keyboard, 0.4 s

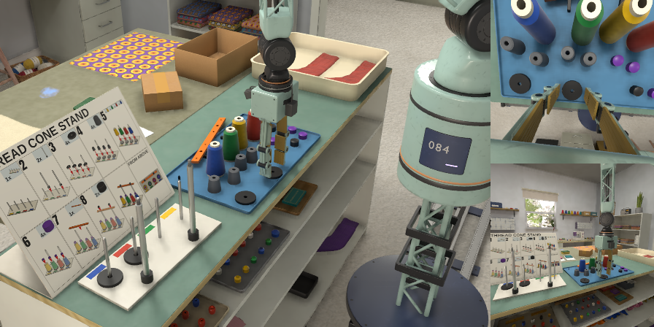R 85 888 1386, 0 100 0, 54 0 84, 67. Base. Camera 931, 0 54 84, 100 -1 0

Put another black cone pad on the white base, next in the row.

> f11
